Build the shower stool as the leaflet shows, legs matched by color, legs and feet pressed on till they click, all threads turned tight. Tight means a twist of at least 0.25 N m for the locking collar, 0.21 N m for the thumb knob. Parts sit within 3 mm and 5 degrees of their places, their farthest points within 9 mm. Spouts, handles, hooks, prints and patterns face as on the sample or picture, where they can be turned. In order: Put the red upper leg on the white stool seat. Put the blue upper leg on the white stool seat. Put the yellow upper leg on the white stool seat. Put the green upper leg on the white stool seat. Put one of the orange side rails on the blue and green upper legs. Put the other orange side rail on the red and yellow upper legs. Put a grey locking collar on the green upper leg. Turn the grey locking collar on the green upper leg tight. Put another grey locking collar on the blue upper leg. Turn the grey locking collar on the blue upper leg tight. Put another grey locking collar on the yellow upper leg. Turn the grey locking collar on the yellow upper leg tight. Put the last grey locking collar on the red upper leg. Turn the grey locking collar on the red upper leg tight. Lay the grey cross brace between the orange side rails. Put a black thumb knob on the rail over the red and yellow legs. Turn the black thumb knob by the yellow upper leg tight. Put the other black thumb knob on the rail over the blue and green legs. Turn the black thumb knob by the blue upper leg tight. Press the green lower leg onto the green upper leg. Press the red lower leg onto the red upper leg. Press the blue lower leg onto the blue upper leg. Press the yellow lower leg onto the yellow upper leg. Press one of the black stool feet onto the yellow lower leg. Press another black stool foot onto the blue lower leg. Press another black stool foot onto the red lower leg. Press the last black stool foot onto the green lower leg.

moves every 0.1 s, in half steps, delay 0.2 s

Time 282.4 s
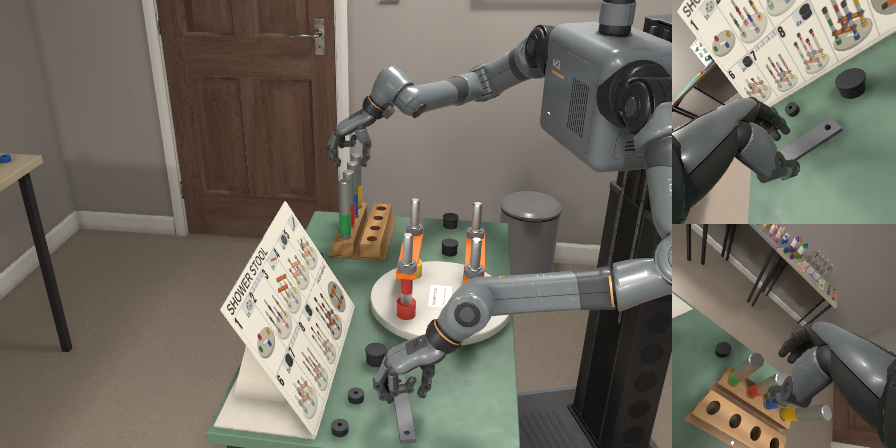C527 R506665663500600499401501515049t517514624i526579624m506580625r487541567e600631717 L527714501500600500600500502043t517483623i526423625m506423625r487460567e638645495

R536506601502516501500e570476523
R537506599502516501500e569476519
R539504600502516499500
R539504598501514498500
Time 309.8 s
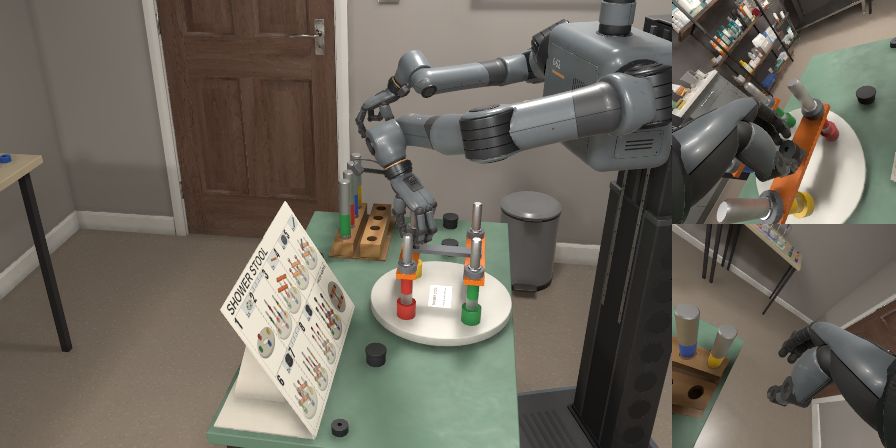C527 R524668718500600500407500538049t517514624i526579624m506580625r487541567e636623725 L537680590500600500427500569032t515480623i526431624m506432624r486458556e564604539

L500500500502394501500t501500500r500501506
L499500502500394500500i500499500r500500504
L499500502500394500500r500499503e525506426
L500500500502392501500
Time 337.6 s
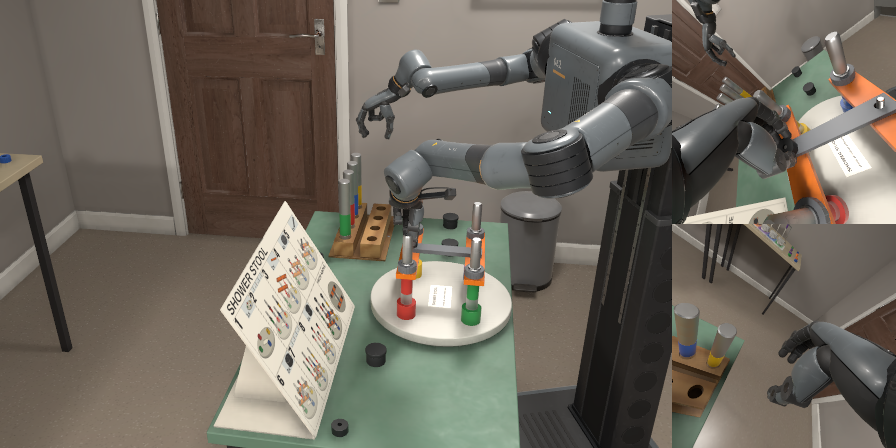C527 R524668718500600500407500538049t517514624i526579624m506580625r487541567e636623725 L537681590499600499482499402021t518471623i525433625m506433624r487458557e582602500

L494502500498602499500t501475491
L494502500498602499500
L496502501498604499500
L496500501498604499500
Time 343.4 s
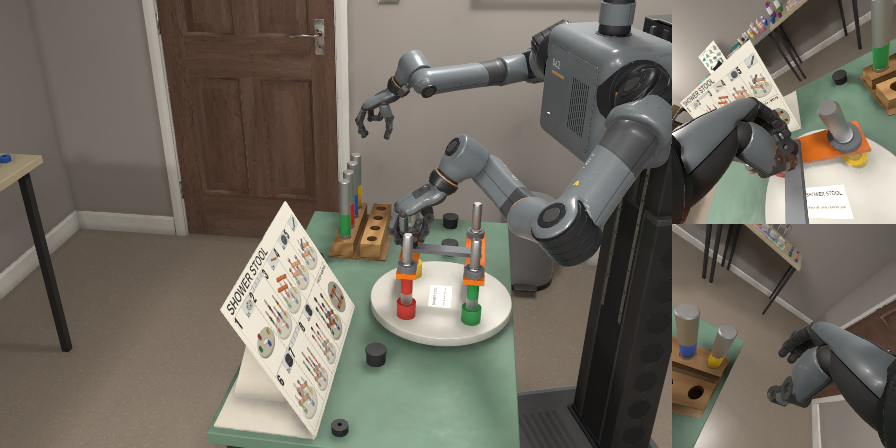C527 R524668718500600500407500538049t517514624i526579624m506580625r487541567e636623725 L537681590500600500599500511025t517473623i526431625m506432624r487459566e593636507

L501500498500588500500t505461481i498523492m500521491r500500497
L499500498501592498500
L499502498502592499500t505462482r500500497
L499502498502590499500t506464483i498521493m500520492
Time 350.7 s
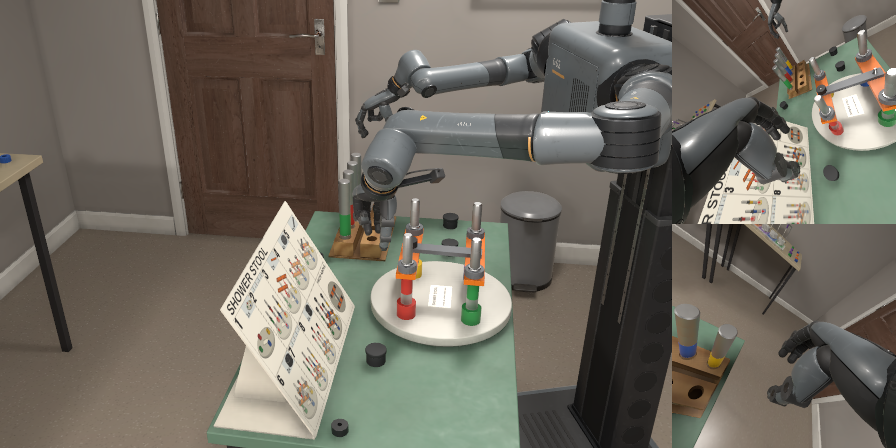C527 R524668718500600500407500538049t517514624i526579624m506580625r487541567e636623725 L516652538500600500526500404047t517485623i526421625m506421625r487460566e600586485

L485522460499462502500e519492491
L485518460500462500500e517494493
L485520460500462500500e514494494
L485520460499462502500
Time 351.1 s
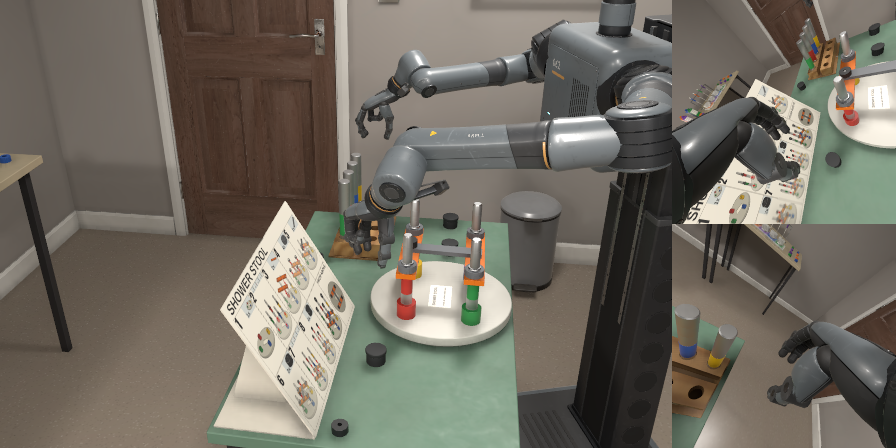C527 R524668718500600500407500538049t517514624i526579624m506580625r487541567e636623725 L512656529499600500553500415047t517485623i526421625m506421625r487460566e604585483

L485520460499462502500
L485520460500462500500
L485520460500464500500
L484522462500462500500
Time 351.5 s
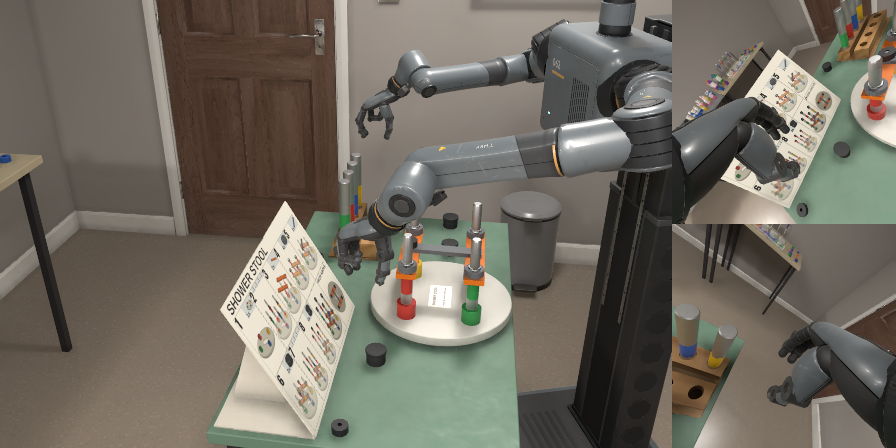C527 R524668718500600500407500538049t517514624i526579624m506580625r487541567e636623725 L509661520499600500575500434047t517485623i526421625m506421625r487460566e607584482

L484524462500462500500
L486524462499462502500
L486526462499462502500
L486528464500462500500
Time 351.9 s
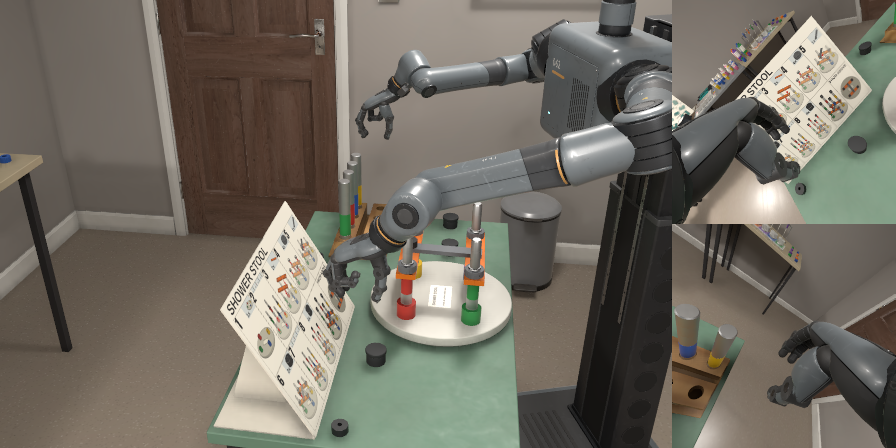C527 R524668718500600500407500538049t517514624i526579624m506580625r487541567e636623725 L506666511500600500591500458047t517485623i526421625m506421625r487460566e608585481

L485530466500462500500
L487530467500462500500
L489532467500462500500
L488534469499462502500e491526503
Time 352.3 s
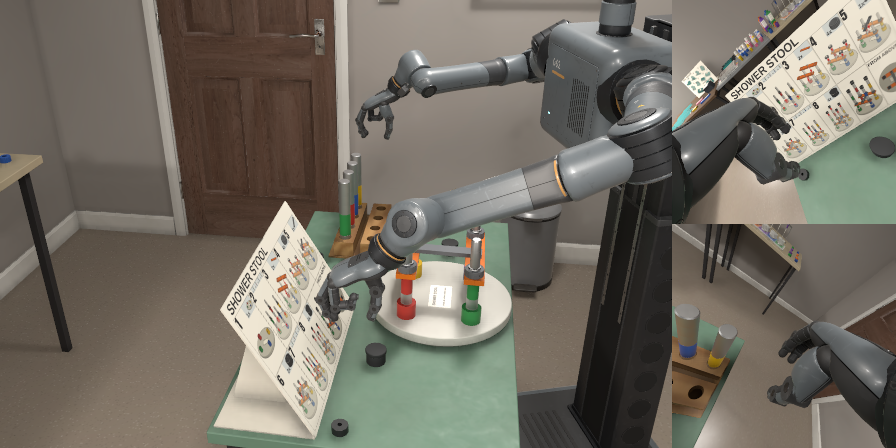C527 R524668718500600500407500538049t517514624i526579624m506580625r487541567e636623725 L503672504500600500599500485047t517485623i526421625m506421625r487460566e607588481

L488536471499462502500
L489536474500462500500
L491540474500462500500
L491540476499462502500
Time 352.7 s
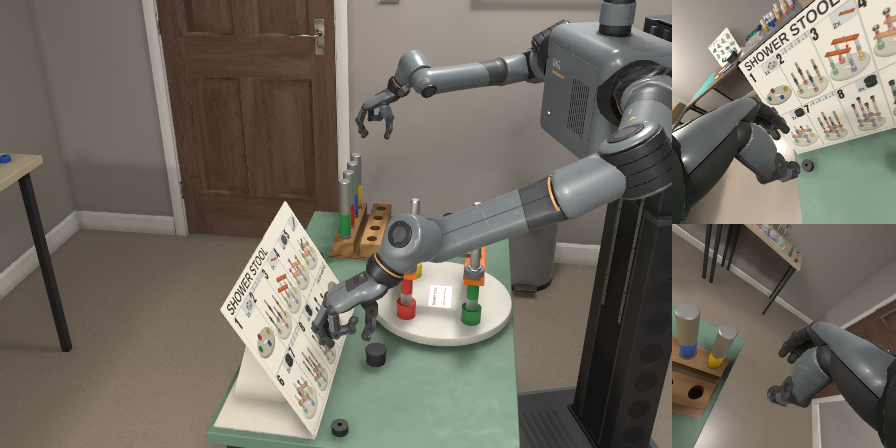C527 R524668718500600500407500538049t517514624i526579624m506580625r487541567e636623725 L500679497500600500599500514047t517485623i526421625m506421625r487460566e605594482

L490544478500462500500
L489552480500462500500
L491562481500462500500
L493572483499468502500e473548527
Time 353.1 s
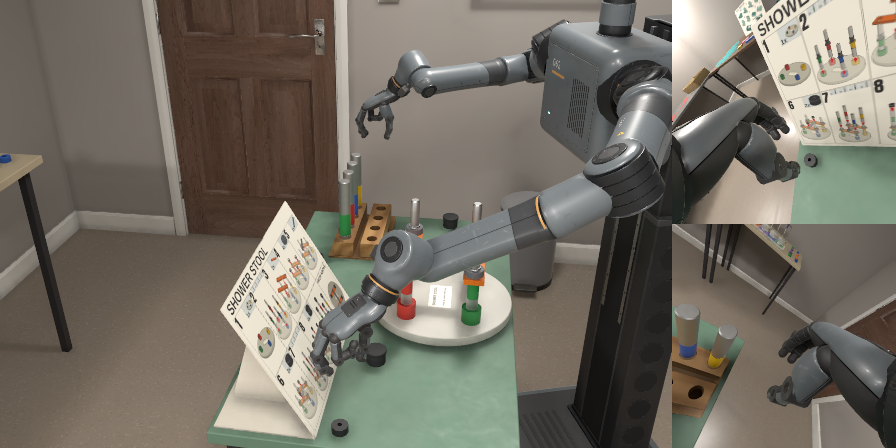C527 R524668718500600500407500538049t517514624i526579624m506580625r487541567e636623725 L498689492500600500591500542047t517485623i526421625m506421625r487460566e602602484

L494578486498474501500
L499570491498482499500
L499552498
L500526500
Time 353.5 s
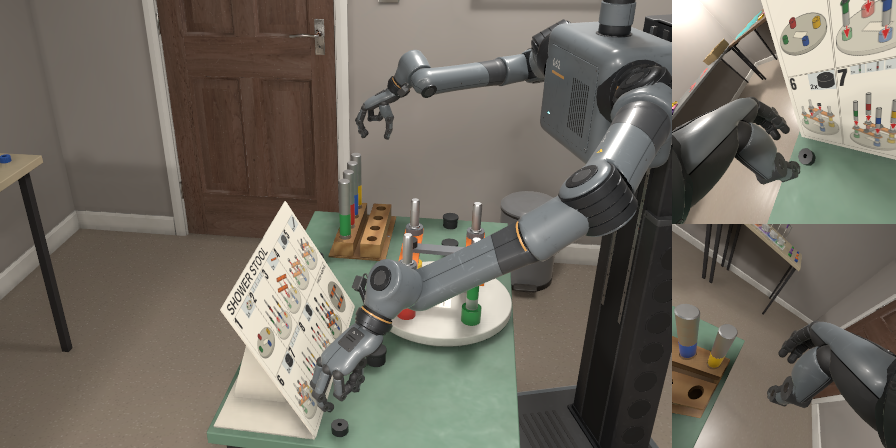C527 R524668718500600500407500538049t517514624i526579624m506580625r487541567e636623725 L497705488500600500579500561047t517485623i526421625m506421625r487460566e596613490

L500506500499500502500
hold
hold
L499512502
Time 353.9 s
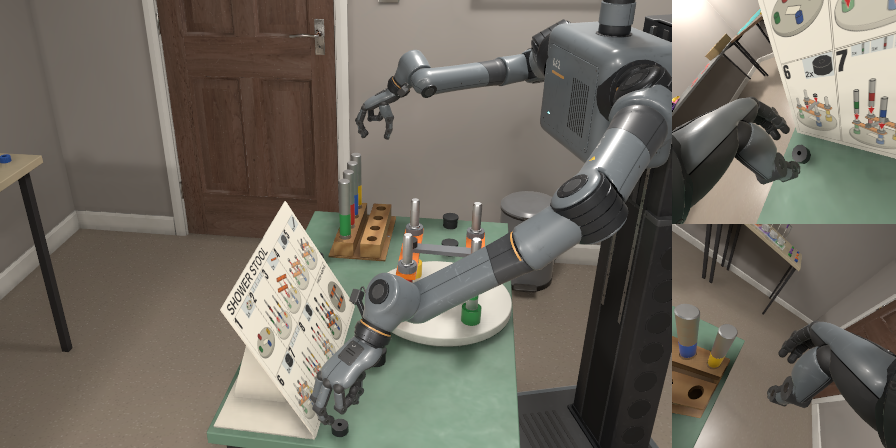C527 R524668718500600500407500538049t517514624i526579624m506580625r487541567e636623725 L496710488500600500578501563047t517485623i526421625m506421625r487460566e595618493

L499522504
L499526504
L498524506501500498500
L499526502
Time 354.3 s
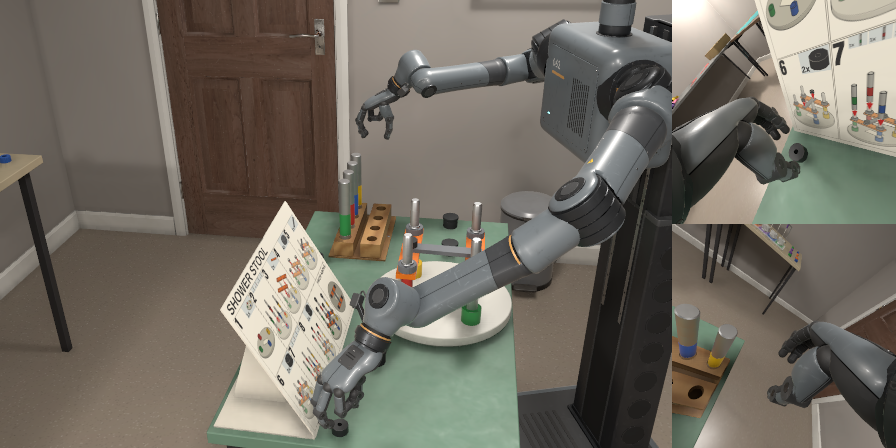C527 R524668718500600500407500538049t517514624i526579624m506580625r487541567e636623725 L496713488500600500578500563047t517485623i526421625m506421625r487460566e594619494

L499526502
L500524500
L500520500
L501512498
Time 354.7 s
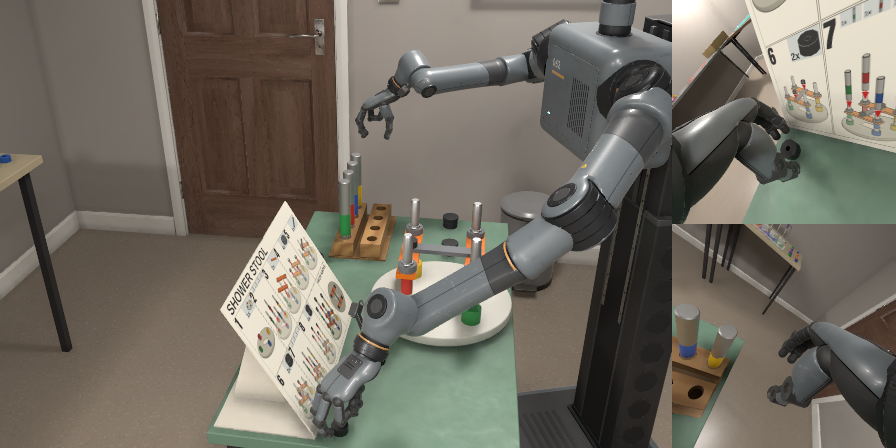C527 R524668718500600500407500538049t517514624i526579624m506580625r487541567e636623725 L496719489501600500578499563047t517485623i526421625m506421625r487460566e593623497

hold
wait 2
Lt500495501i499506500m500506500
Lt500489501i499512500m500511500
Lt500488500i499513500m500512500
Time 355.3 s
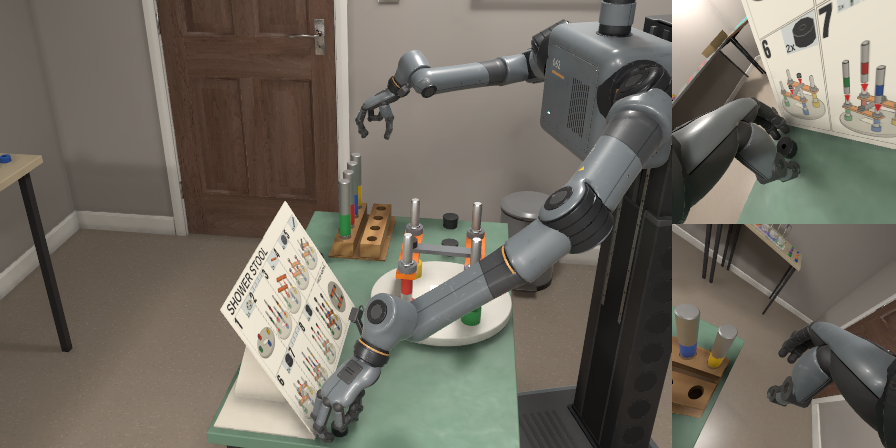C527 R524668718500600500407500538049t517514624i526579624m506580625r487541567e636623725 L496721489501600500578500563047t517485623i526422625m506422625r487460566e592625499

Lt500489500i499506500m500507500
Lt500495500i500505500m500505500
Lt501493498i500506498m500504498
Lt503477492i499514496m500512495r500500498
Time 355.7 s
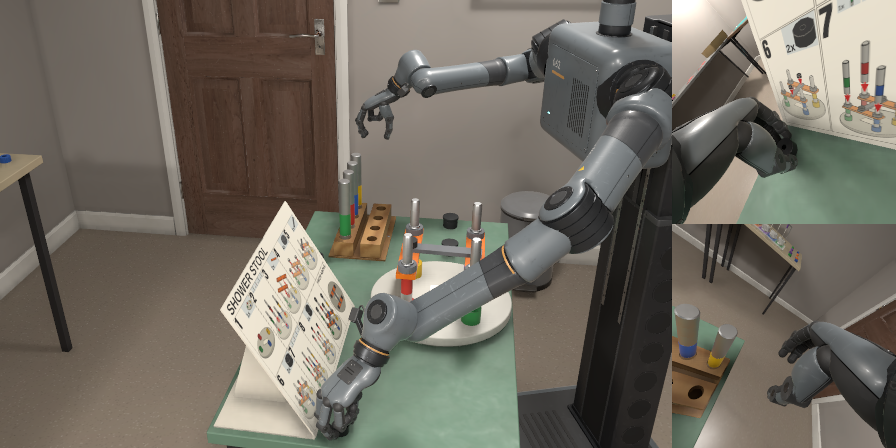C527 R524668718500600500407500538049t517514624i526579624m506580625r487541567e636623725 L496721489500600500578500563025t517474624i525433625m506432625r487460566e592625499

Lt504466485i499518493m500516492r500500497
L500488500t504469488i499515495m500514494r500500497
L500464500i499517495m500516494r500500497e504470480
L500436500499502502500r500500497e510452466
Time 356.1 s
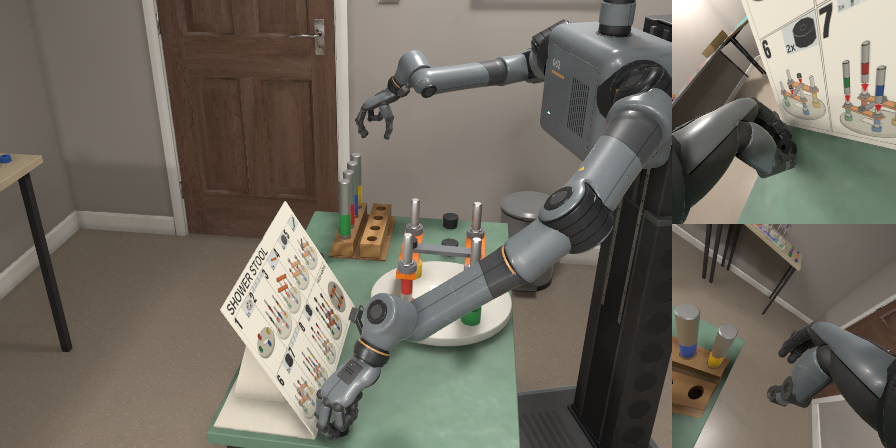C527 R524668718500600500407500538049t517514624i526579624m506580625r487541567e636623725 L496721489501600500578500563021t517472623i525436625m506434624r487460564e593625499

L504412501500504500500t503472490i499516495m500515494r500500497e517440457
L505398504500512500500t503475491i499514495m500513494r500500497e526434456
L508394507501524498500t503478493i499512496m500512496e527430458
L511402512501532498500t503480494i499511496m500510496r500499498e534430462
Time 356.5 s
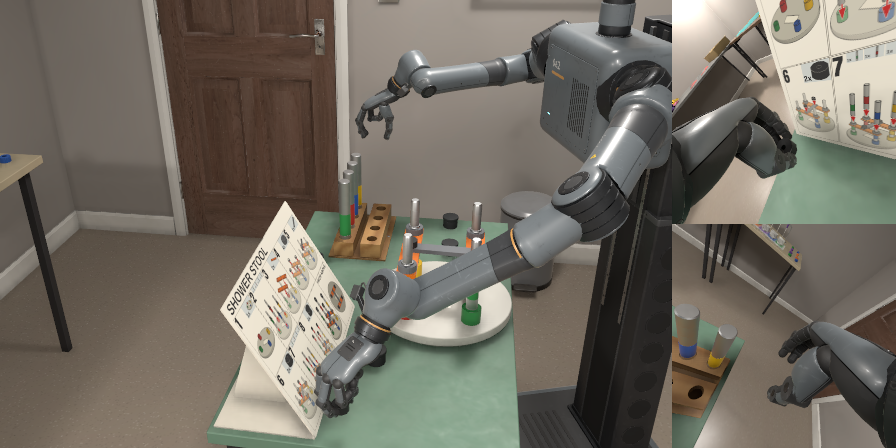C527 R524668718500600500407500538049t517514624i526579624m506580625r487541567e636623725 L496705489500600500580501561021t516473623i525436625m506434625r487460560e595616492

L512414514502536501500t503481495i499510497r500499498e530436469
L514426515500538500500t502482495e530444476
L516432517501538498500m500509497r500499499
L516434522501538498500t502480494
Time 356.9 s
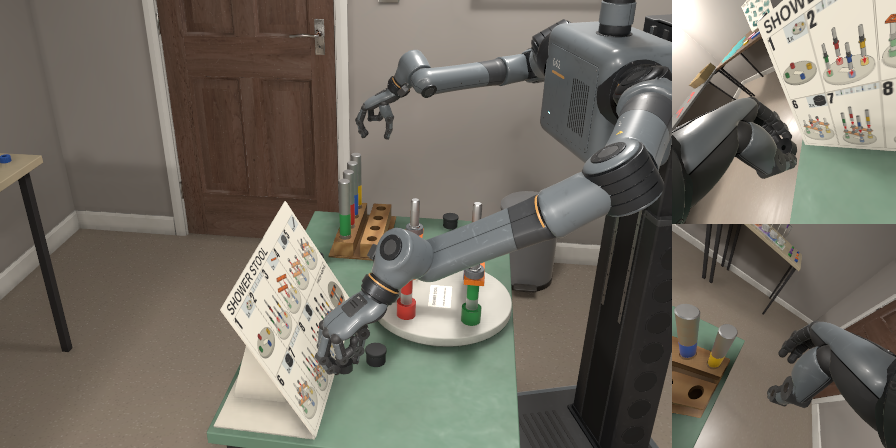C527 R524668718500600500407500538049t517514624i526579624m506580625r487541567e636623725 L499685492499600499592501540022t517474624i525436625m506434624r487459558e602602484

L522438525500538500500t503478493i499511496m500510496r500499499
L526442531502538501500m500511495r500499499
L527444533502536499500t503477493i499512497
L530450538501536498500t503475492i499513496m500512495
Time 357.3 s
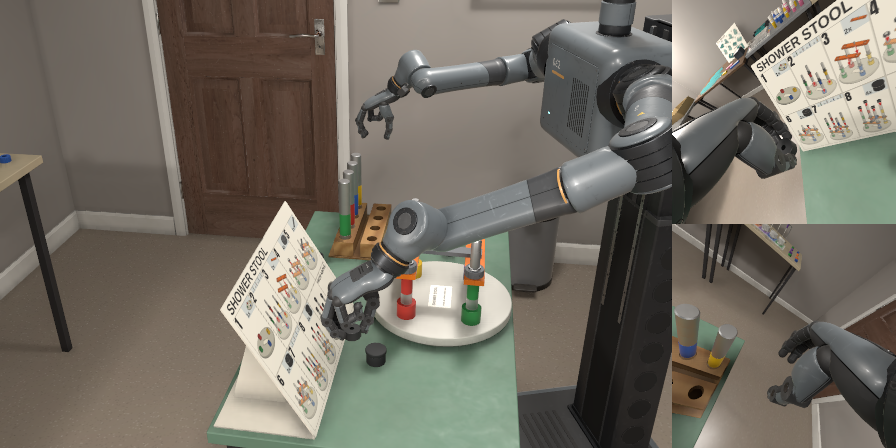C527 R524668718500600500407500538049t517514624i526579624m506580625r487541567e636623725 L503671497499600499599501512022t516473623i525436625m506434624r487458557e609591481

L535458544500538500500t503474491m500513495
L538464547500538500500
L540468548501538498500t503475492m500512496
L541476550501538498500t503476492
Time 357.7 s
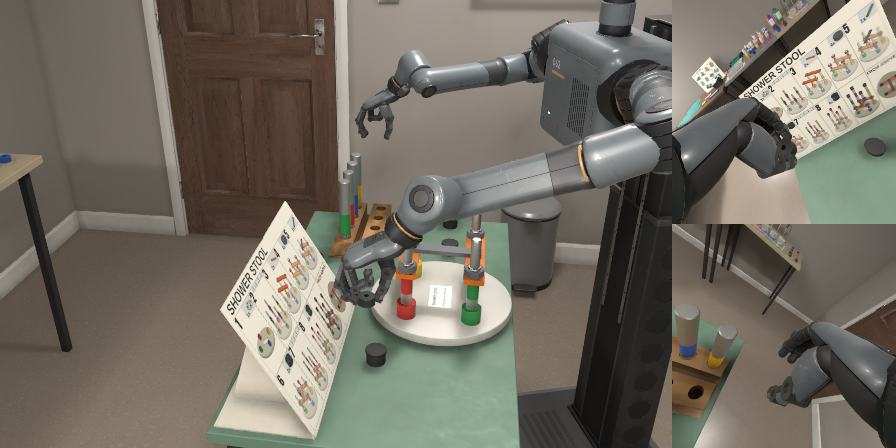C527 R524668718500600500407500538049t517514624i526579624m506580625r487541567e636623725 L510661506499600499599501484021t516473623i525436625m506434624r486457556e615583479

L542482553500538500500
L542486553500536500500t503478493i499511496m500511495
L542486553501536498500i499511497m500511496
L544488553501538498500t503479494m500510496
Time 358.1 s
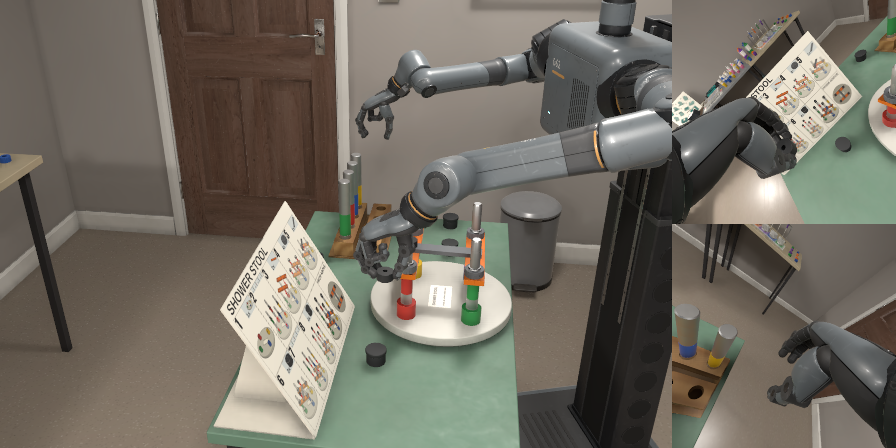C527 R524668718500600500407500538049t517514624i526579624m506580625r487541567e636623725 L519656517499600499590501456021t516473623i525436625m506434625r486457556e620579478

L544488555501538498500
L544488555500538500500t503480494
L544486553500538500500i499510496
L544488553501538498500t503481495i499510497
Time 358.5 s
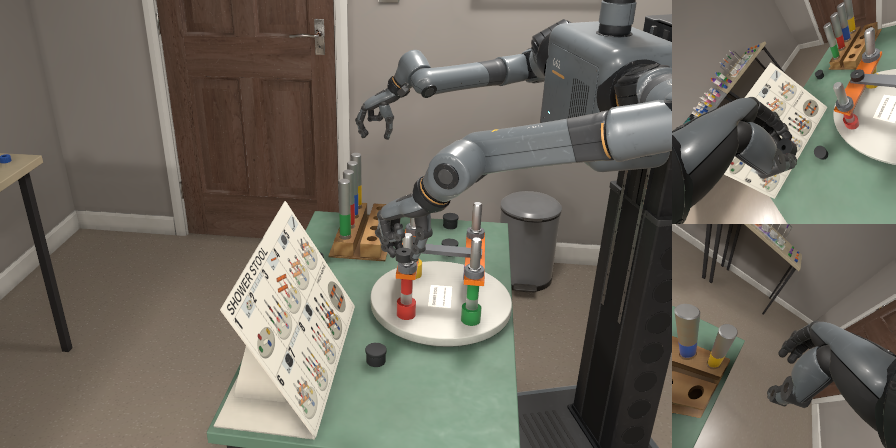C527 R524668718500600500407500538049t517514624i526579624m506580625r487541567e636623725 L529653529499600499574500433022t516473623i525436625m506434625r486457556e623577478

L542488553501538498500
L544488555501538498500t503479494i499511497
L542486555500538500500e491492503
L542488555500538500500e486494504
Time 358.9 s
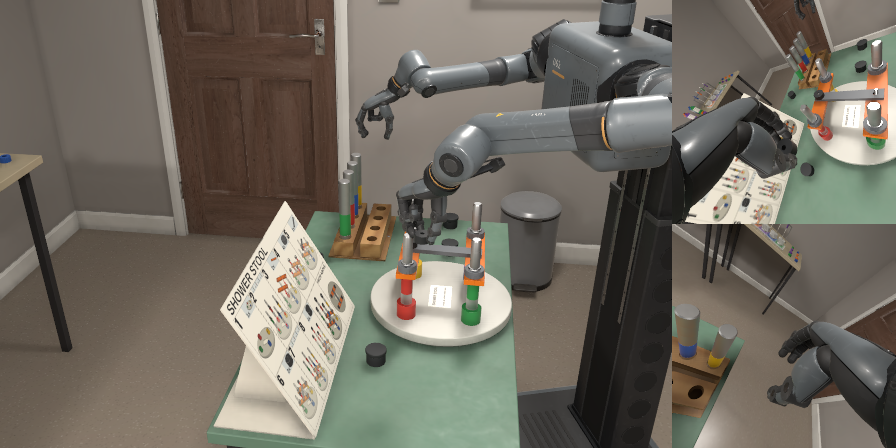C527 R524668718500600500407500538049t517514624i526579624m506580625r487541567e636623725 L538651541499600499552500415022t517474624i525436625m506435624r486457556e624576478

L544488553501536498500e484494505
L544488553501536498500e482498505
L544488555500538500500
L544490553500538500500
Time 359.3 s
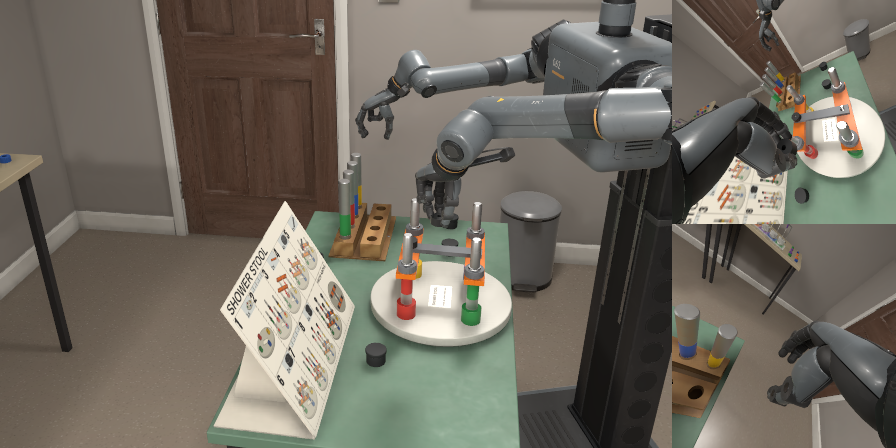C527 R524668718500600500407500538049t517514624i526579624m506580625r487541567e636623725 L548648553499600499526500403022t517474624i525436625m506435624r486457556e621575479

L544494553501538498500
L544500555501536498500
L544506555500538500500
L542516553500538500500
